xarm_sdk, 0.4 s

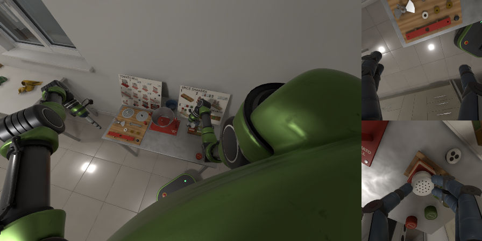R 450 -371 912, -2 -1 -100, -8 -100 1, 30, tips 0 -24 144, 12 24 146, -12 23 146. L 718 244 1141, 4 1 -100, -94 -34 -4, 126, tips 0 75 145, 12 -74 147, -12 -74 147. Base. Camera 94 -36 1802, 43 -26 -86, -52 -86 0
right.set_servo_cartesian([450.0, -370.8, 911.9, 179.4, 1.0, -4.5])
right.set_gripper_position(203)
right.move_thumb(0.0, -23.7, 144.3)
right.move_index(11.5, 23.8, 146.0)
right.move_middle(-11.5, 23.2, 146.5)
left.set_servo_cartesian([717.7, 243.9, 1140.9, -178.0, -0.4, -70.4])
left.set_gripper_position(850)
left.move_thumb(0.0, 75.2, 145.4)
left.move_index(11.5, -74.1, 146.5)
left.move_middle(-11.5, -74.1, 146.5)
base.move(0.0, 0.0, 0.0)

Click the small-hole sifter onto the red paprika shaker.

right.set_servo_cartesian([449.3, -370.1, 907.1, 179.1, 1.2, -4.5])
right.set_gripper_position(105)
right.move_thumb(0.0, -4.6, 137.7)
right.move_index(11.5, 8.0, 141.1)
right.move_middle(-11.5, 6.9, 141.5)
left.set_servo_cartesian([717.3, 244.3, 1140.9, -178.0, -0.4, -70.4])
base.move(0.1, 0.0, 0.0)
